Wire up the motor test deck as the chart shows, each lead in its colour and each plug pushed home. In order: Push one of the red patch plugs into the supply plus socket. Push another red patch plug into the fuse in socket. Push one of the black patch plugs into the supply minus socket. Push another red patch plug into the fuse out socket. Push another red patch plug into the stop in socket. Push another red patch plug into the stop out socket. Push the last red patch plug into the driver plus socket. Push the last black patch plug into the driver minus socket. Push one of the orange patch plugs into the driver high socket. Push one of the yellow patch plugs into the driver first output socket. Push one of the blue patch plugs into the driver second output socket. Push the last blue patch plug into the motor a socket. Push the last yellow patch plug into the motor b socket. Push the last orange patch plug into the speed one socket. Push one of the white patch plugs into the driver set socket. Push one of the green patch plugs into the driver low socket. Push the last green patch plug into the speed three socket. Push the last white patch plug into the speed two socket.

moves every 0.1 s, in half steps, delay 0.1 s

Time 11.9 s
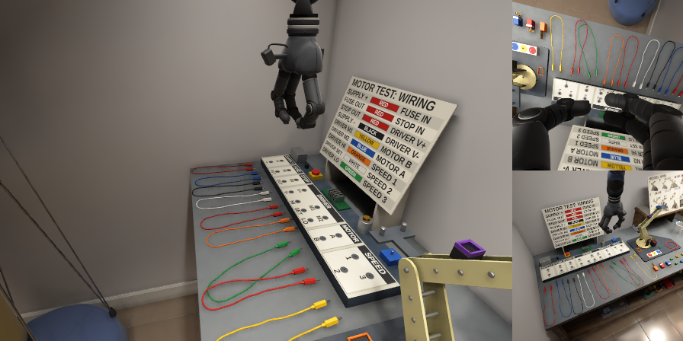C528 R522548392499600501461499592019t500478659i515520660m485520660e463405316

R501494491501498497500
R500494489501498497500
R499494487
R501494485502496499500
R502494484503496497500
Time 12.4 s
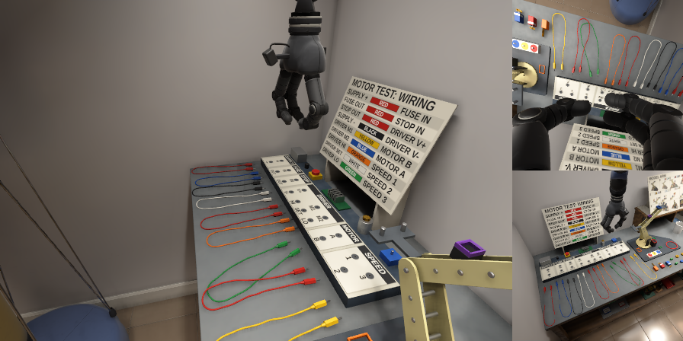C528 R523547389501600502459498591019t500478659i515520660m485520660e462405312

R502492482503496497500
R501492480503496497500
R502492478503496497500
R502494478503496497500
R501494476504496499500
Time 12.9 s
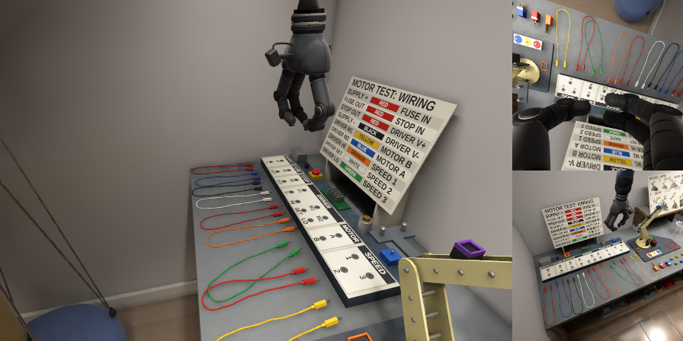C528 R524546384503600505456497590019t500478659i515520660m485520660e460404306

R501492474505494496500
R503492473505494496500
R502492471505494496500
R501492470505494496500e488502470
R501492470506494493500e487502466
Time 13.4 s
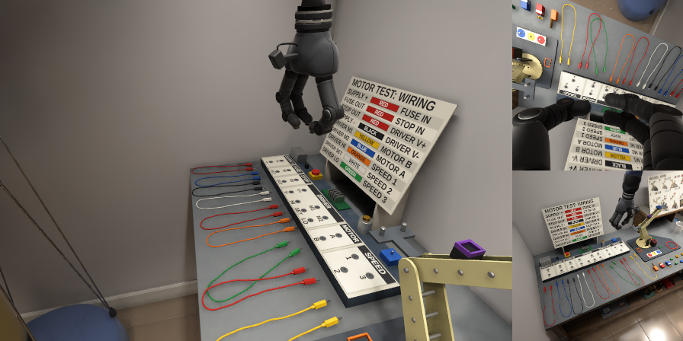C528 R526545377505599509451494587019t500478659i515520660m485520660e457404297

R499492470506494493500
R499494468505494496500
R499494468507492495500
R499494468506492493500
R498494467506492493500
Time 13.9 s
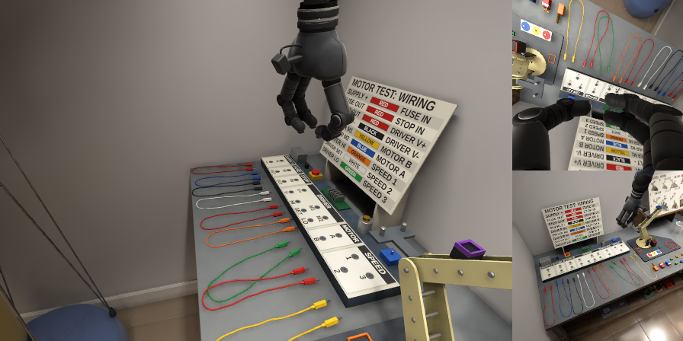C528 R527544369509598515446492584019t500478659i515520660m485520660e453404286

R496494467506492493500
R493494466508492493500e476508454
R494494468508492493500
R492496469507492491500
R490496469507492491500
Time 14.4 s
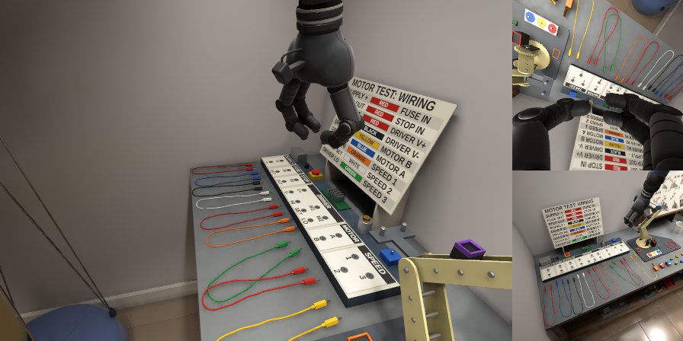C528 R527544360513597521440491579019t500478659i515520660m485520660e446405274

R490496469509492490500
R488498470509492490500
R488498470509492490500e468518450
R485498473509490490500
R484498476509490490500
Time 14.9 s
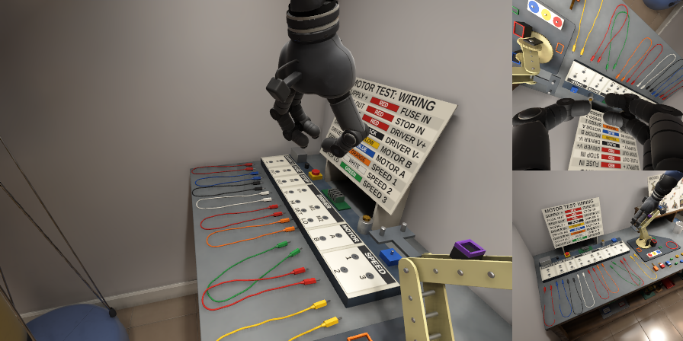C528 R526544351520593531433490573019t500478659i515520660m485520660e438409260

R482500477508492488500
R483500479510492487500e463530450
R482500481510492487500
R481500484510492487500
R480502486509492486500
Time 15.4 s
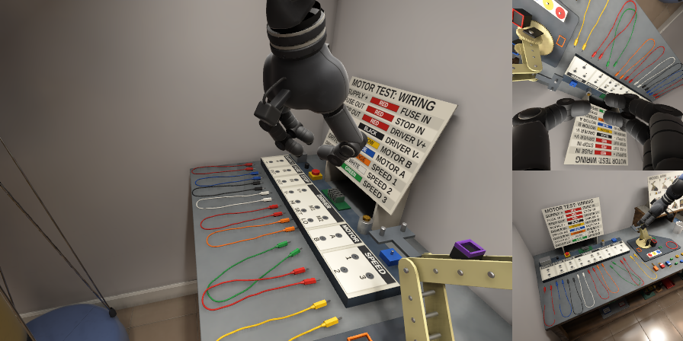C528 R522544346526588540426491567019t500478659i515520660m485520660e428415246

R479502489511490485500e455542449
R477500492511492485500e457542455
R476498494511492485500e454548453
R476500499511492485500e455552455
R475500501512492482500e454550460
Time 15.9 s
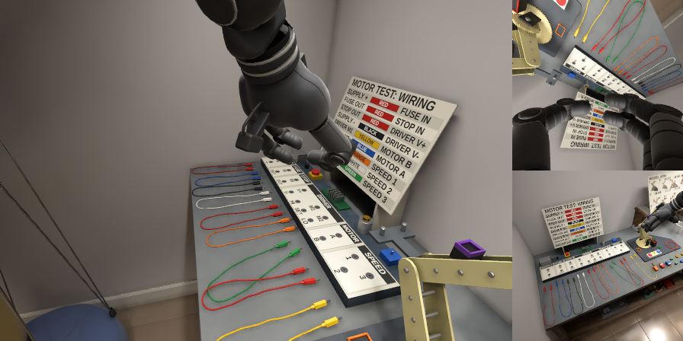C528 R518545343533580550420495560019t500478659i515520660m485520660e417425233

R474500506512494482500e456554463
R475498507512494482500e453560462
R474498510511494483500e455564466
R475496512512496480500e451566467
R473494515512498482500e449568468
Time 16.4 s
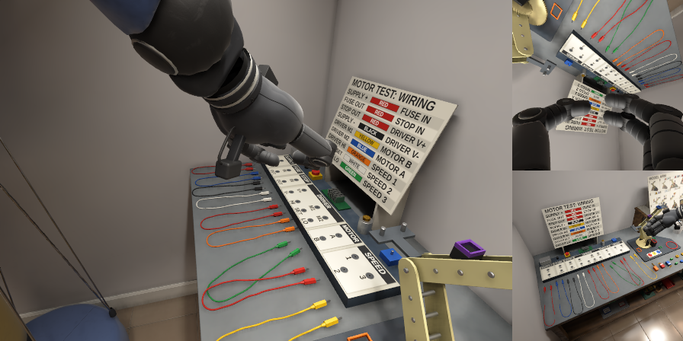C528 R512545344541568560417502555019t500478659i515520660m485520660e405439223

R476494511514502486500e453570473
R483498506513506495500e460560481
R489504498512512504500e467552487
R495504493513516510500e476546492
R497506493512516515500e481540495
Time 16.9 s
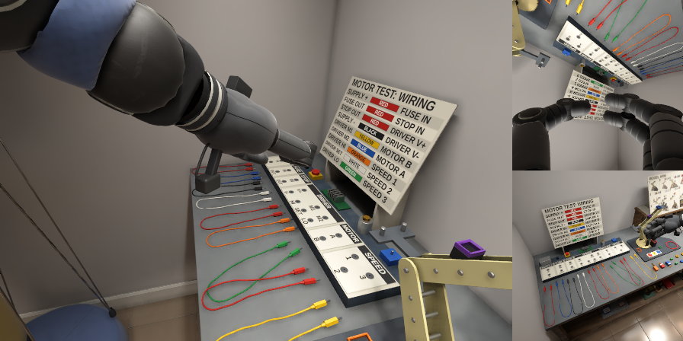C528 R508544346548558565418503558019t500478659i515520660m485520660e394455217

R500508494511516517500e489538498
R500510496511516517500e489540498
R497512497511516517500e492538501
R494518500511516517500e492538501
R493524503511514517500
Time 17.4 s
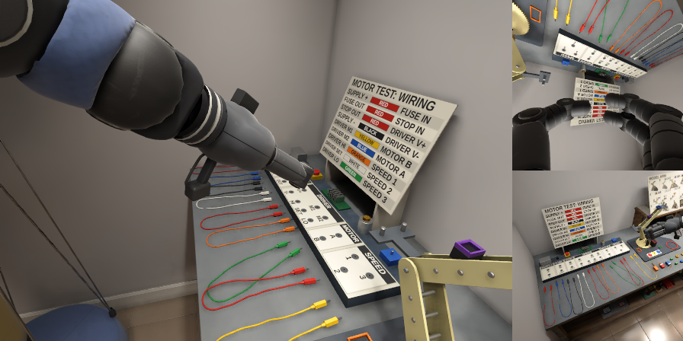C528 R509548344549559564430483569019t500478659i515520660m485520660e391465216

R490530506510514520500
R487536509510512520500e496548506
R482542515510510520500e499548509
R480544521509508518500e502550512
R480546525508508521500e505550513
